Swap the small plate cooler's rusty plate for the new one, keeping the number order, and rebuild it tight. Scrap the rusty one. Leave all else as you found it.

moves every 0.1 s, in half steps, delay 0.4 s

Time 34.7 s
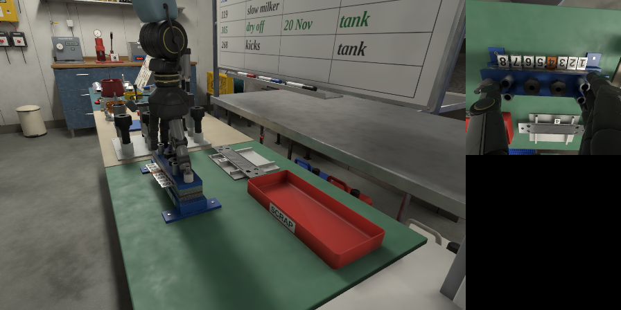C524 R461571412500600501452499587153t500407676i530590678m500591678r470590678e437390387

R499506504t500505500i500495500m500494500r500494500
Rt500508500i500492500m500492500r500491500
Rt500510500i500491500m500491500r500490500
Rt500501500i500501500m500501500r500501500
Rt500511504i500496502m500494502r500495502
Rt500526507i500488504m500486504r500487504
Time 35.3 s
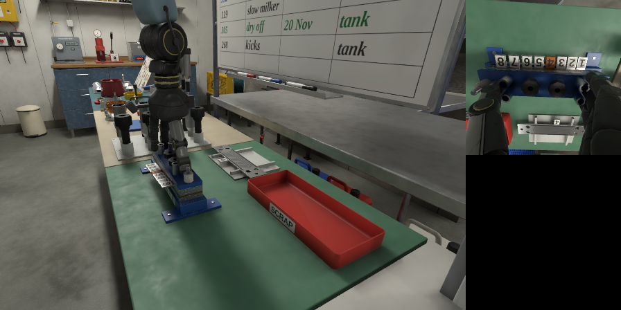C524 R461571412500600501452499588153t500409676i530589678m500589678r470589678e437391388

Rt500538507i500480505m500479505r500480505
Ri500482504m500481505
Rt500537504i500481503m500480504r500481503
hold
hold
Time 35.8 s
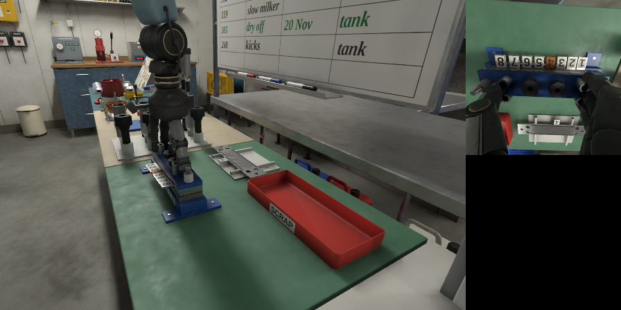C524 R461571412500600501452499588145t500415677i530582679m500584678r470581679e437391388

hold
R500488502
R498474502
R500452500
R500434500
R502426498t500538504i500481503m500479504r500480503
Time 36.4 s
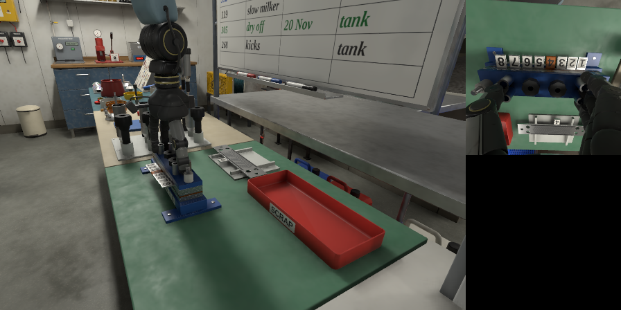C524 R461571412500600501452499588142t500418677i530580679m500582679r470579679e437391388

R505434493
R512454479
R522476462
R537490438
R551494417
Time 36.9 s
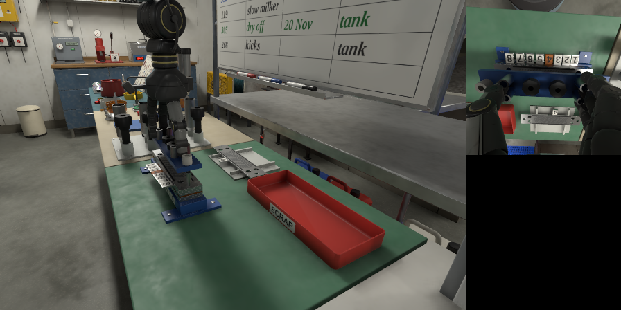C524 R461559412500600501451499587141t500418677i530580679m500582679r470579679e433382385

R561496398
R563496389
R567496387
R567496387e532506417
R567496387e530508415
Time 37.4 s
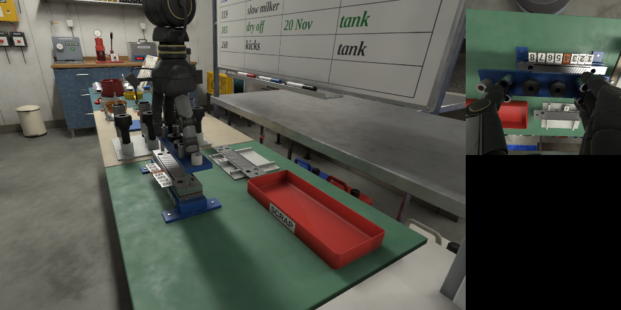C524 R470554398500600501451499587141t500418677i530580679m500582679r470579679e437377373

R564498391e528510416
R554500404498502498500e524514423
R544506422e521518440
R534524443e524530460
R527546455e529546473
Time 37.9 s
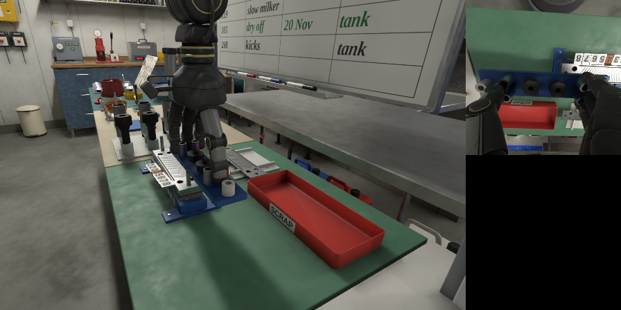C524 R487555369500600501451499587141t500418677i530580679m500582679r470579679e447378350

R522576460e537570483
R523590464e541584489
R515594474e538586496
R507586486e531578501
R501566496e522560507
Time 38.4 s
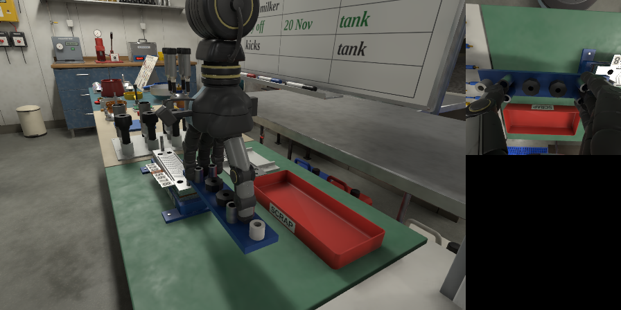C524 R496561353500600500452500588141t500418677i530580679m500582679r470579679e453385335

R500544500e514542509
R498526502e508526506
R498520500t500536504e505520505
Rt500526504i500488503m500485503r500487503e501506504
R500504498500500500500t500506503i500499502m500497502r500499502
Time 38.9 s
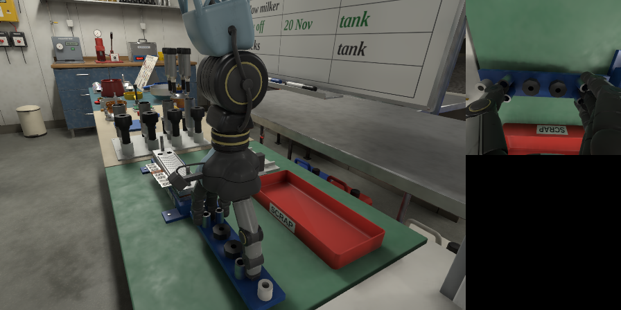C524 R500584347500600500452500588141t500418677i530580679m500582679r470579679e462405333

R498504500t500493499i500507499m500504500r500507500
Rt500491498i500507499m500505500r500508499
Rt500492497i500506498m500504499r500507498
Rt500495499i500504499m500502500
Rt500498500i500501500r500501500
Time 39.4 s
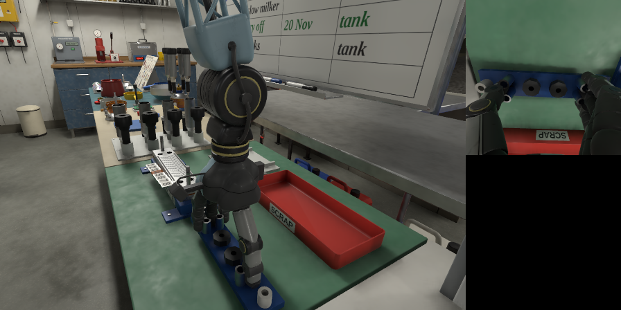C524 R500588347500600501452499588144t500417677i530582679m500584679r470582679e464409333

Rt500501500m500499500r500499500
Ri500498500
Rt500501500
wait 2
R500484500
R500462500
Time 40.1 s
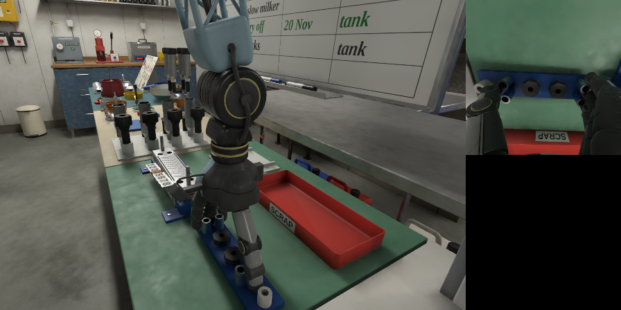C524 R500589347500600500452500588153t500410676i530588678m500588678r470588678e464410333

R500428500
R498404500t500503500i500498500m500498500r500497500
R494398510t500506500i500494500m500494500r500494500
R485412524500504500500t500509500i500491500m500492500r500491500
R471440545500522500500t500510500i500490500m500490500r500490500
R457466565500540502500t500510500i500490500m500490500r500490500
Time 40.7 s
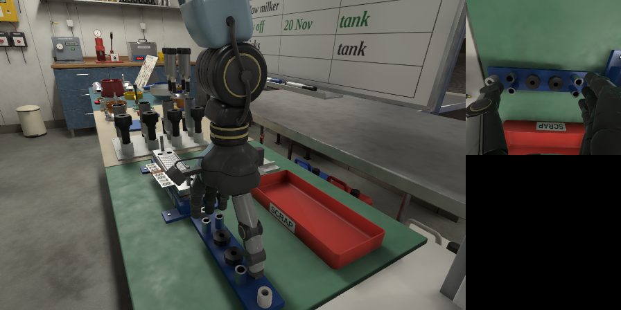C524 R500578347500600500452500588153t500410676i530587678m500588678r470588678e462403332

R444486587500560502500t500508500i500490500m500490500r500490500
R436494598500574500500t500507500i500490500m500490500r500490500e465482619
R433498601500580500500t500506500i500490500m500489500r500489500e460486622
R434498599502582500500t500507500i500495500m500495500r500495500e456490613
R437500594502582502500t500508500i500496500m500495500r500496500e454494605
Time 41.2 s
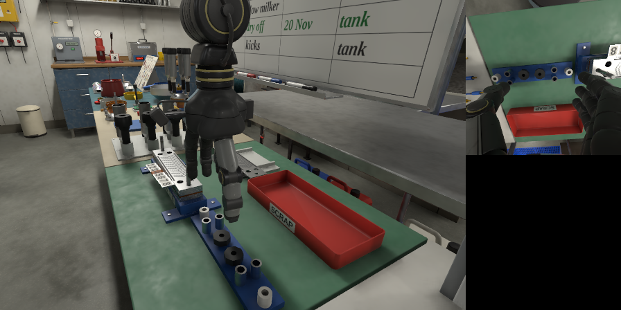C524 R493562358500600501470499595128t500423676i530573678m500574678r470573678e453385338

R439500594502582500500t500501500m500498500
R434500599502582500500t500510501i500491500m500491500r500491500
R431500602502578500500t500500499i500499500m500499500r500499500
R437504592500566502500t500503499
R446512580500552502500t500501499
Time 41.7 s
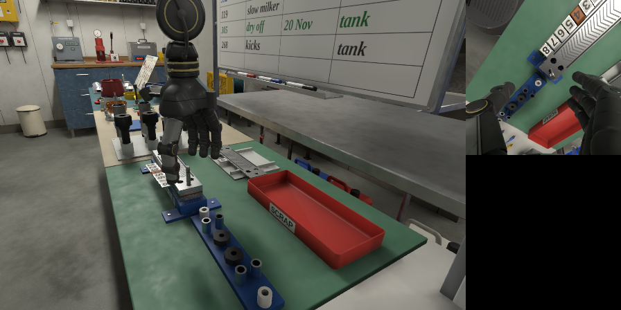C524 R476561382501600501542498591107t500433676i530562678m500562678r470563678e443382367

R464534557500532500500
R477556536502514500500
R489576515
R497580505
R500566500500500500500
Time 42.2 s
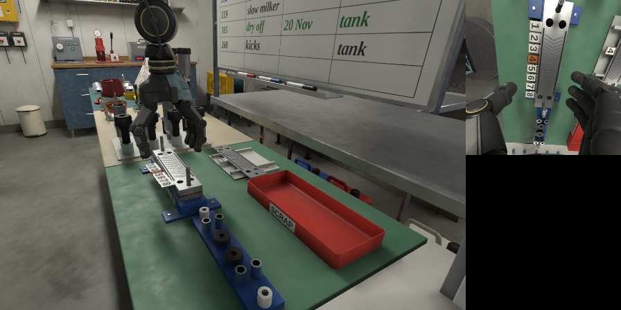C524 R461563406501600501586499551101t500436676i530561678m500560678r470561678e428382392

R500542500t500503500i500498500m500498500r500498500
R500518500t500507500i500495500m500495500r500494500
Rt500510500i500491500m500492500r500491500
R500500500t500511500i500489500m500490500r500489500
Rt500496500i500489500m500489500r500489500
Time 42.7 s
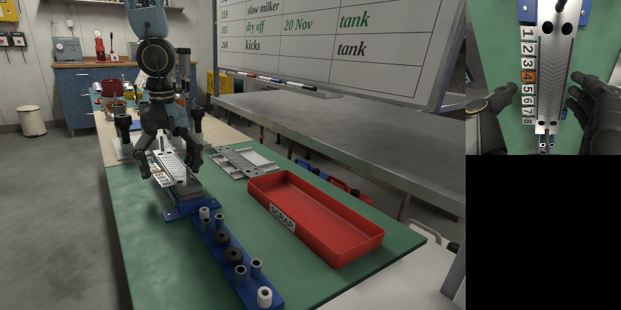C524 R458581409501600501588499548101t500437676i530561678m500561678r470561678e432397398

R500500500t500504500i500498500m500498500r500497500
Rt500520499i500493500m500493500r500492500
Rt500535495i500488499m500488499r500487499
Rt500534495i500485499m500486499r500485499
Rt500536493i500479497m500480497r500479497
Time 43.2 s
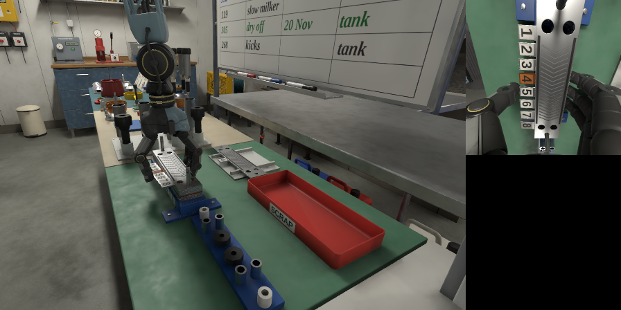C524 R459582409501600501587498548087t500441676i530551678m500551678r470550678e433400398

Rr500478497
hold
Rt500536493
R500498500
R500490500
R500478500
R500458500
R500442500
R500428500
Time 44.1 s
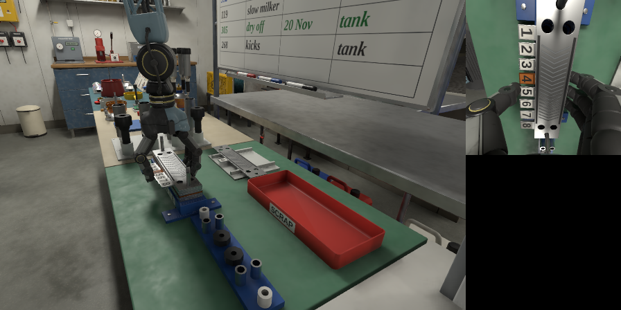C524 R459582409501600501587498548083t500445676i530551678m500551678r470551678e433399398

R500426498
R502432498
R501444494
R509462486
R518478471
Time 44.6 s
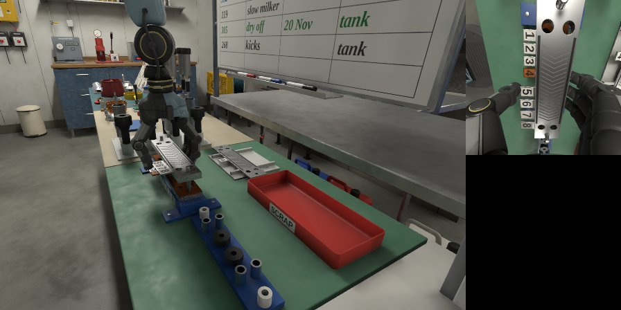C524 R458571409501600501587498549083t500445676i530551678m500551678r470551678e429390397

R530492452
R541496435
R551498417
R560496402e550500429
R568496392
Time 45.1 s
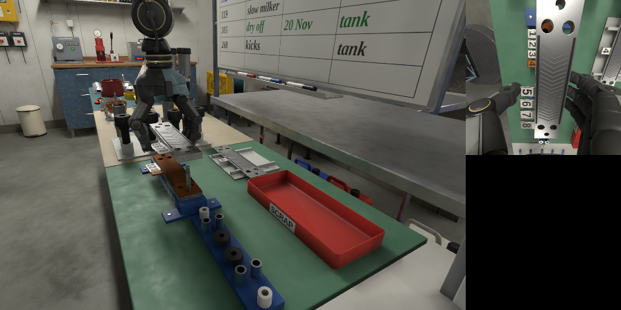C524 R460559406501600501587498549083t500445676i530551678m500551678r470551678e425380394

R569498388
R569498386
R568498390
R562496402
R552500414
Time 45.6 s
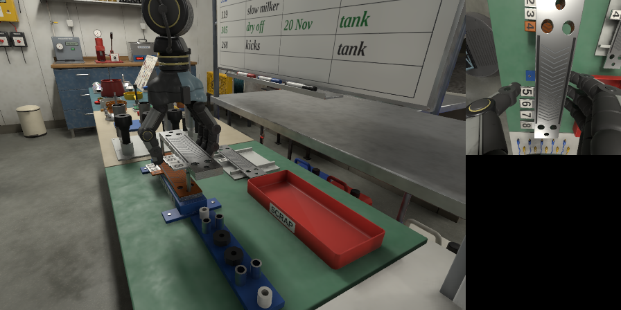C524 R474559384501600501587499549083t500445676i530551678m500551678r470551678e436380378

R542508431
R532520443
R527538455500500498500
R522556462
R518572469
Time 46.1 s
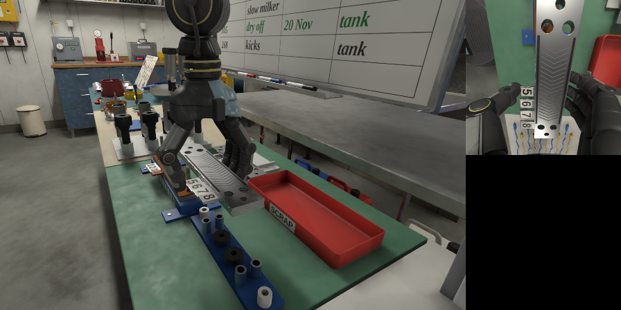C524 R490559358501600501587498549083t500445676i530551678m500551678r470551678e447382357

R514576472
R508568482
R504552491
R500532500
R498522500t500528496i500484499m500485499r500484499
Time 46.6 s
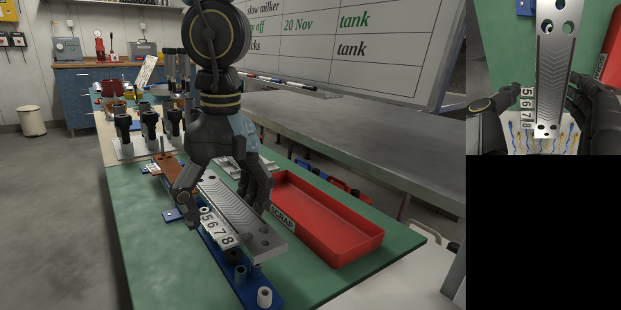C524 R497569347501600501587498549083t500445676i530551678m500551678r470551678e456394348

Rt500509500i500495500m500495500r500495500
Rt500499500i500501500m500501500r500501500
hold
R500502500i500501500m500501500r500501500
Rt500499500
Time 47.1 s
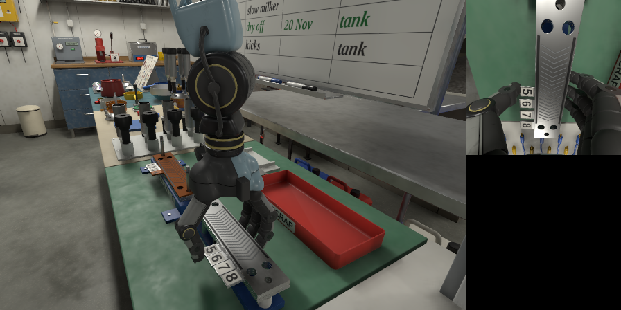C524 R499584344501600501587498549083t500445676i530551678m500551678r470551678e461405345

Rt500498500i500503500m500503500r500503500
Rt500494500i500507500m500508500r500508500
Rt500492500i500508500r500508500
Rt500495500i500505500r500505500
Rt500498500
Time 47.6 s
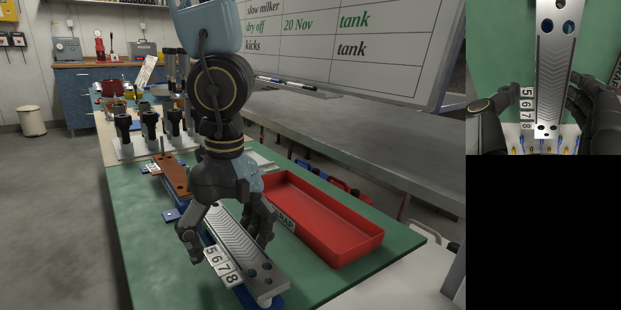C524 R499585344502600501587498549088t500442676i530553678m500553678r470553678e461405344

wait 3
R500486500
R500468500
R500438500e476444514
R496416501t500503500i500499500m500499500r500499500e467428518
R493412514t500507500i500495500m500495500r500495500e462424521
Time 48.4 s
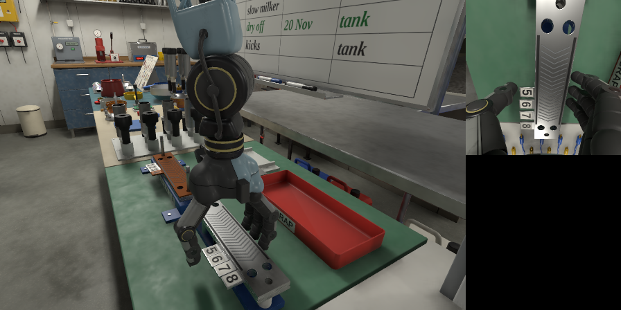C524 R499585344502600501587498548101t500436676i530561678m500561678r470561678e461405344

R483424526t500510500i500492500m500492500r500492500e463434527
R473448551t500511500i500489500m500490500r500490500e466452540
R461468574i500495500m500490500r500490500e467466555
R447488594t500506500i500495500m500495500r500495500e467482571
R442496605500500500500i500496500m500496500r500496500e465488580
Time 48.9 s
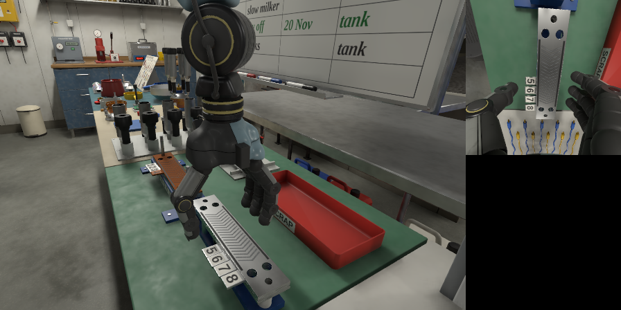C524 R498569344502600501587497548098t500439676i530559678m500559678r470559678e455392347

R439500612t500506500i500495500m500496500r500497500e464492584
R439500612t500501500i500499500m500499500r500499500e459492583
R439500612i500499500e455494584
R437500611502500500500t500499500e451496583
R437498611e447496584
